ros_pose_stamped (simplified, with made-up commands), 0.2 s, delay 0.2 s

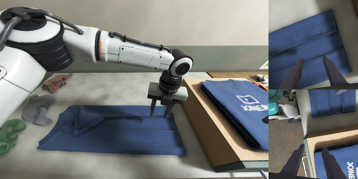R 232 -330 1087, 0 0 -100, 95 -31 0, 49. L 384 -115 917, 0 1 -100, -24 -97 -1, 52. Base. Head 0 43. Camera 153 0 1291, 73 0 -68, 0 -100 0
right_pose: {position: {x: 0.2323, y: -0.3295, z: 1.0874}, orientation: {x: -0.808, y: -0.589, z: 0.001, w: 0.001}}
right_gripper: {position: 0.0487}
left_pose: {position: {x: 0.3839, y: -0.1155, z: 0.9167}, orientation: {x: -0.993, y: 0.119, z: 0.003, w: 0.005}}
left_gripper: {position: 0.0521}
base: {forward: 0.0000, left: 0.0000, turn_left: 0.000}
head: {pan: -0.001, tilt: 0.752}

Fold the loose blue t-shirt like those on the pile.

right_pose: {position: {x: 0.2321, y: -0.3294, z: 1.0872}, orientation: {x: -0.808, y: -0.589, z: 0.001, w: 0.002}}
left_pose: {position: {x: 0.3832, y: -0.1570, z: 0.9005}, orientation: {x: -0.998, y: 0.059, z: -0.002, w: 0.001}}
left_gripper: {position: 0.0481}
base: {forward: -0.0001, left: 0.0000, turn_left: 0.000}
head: {pan: -0.003, tilt: 0.752}
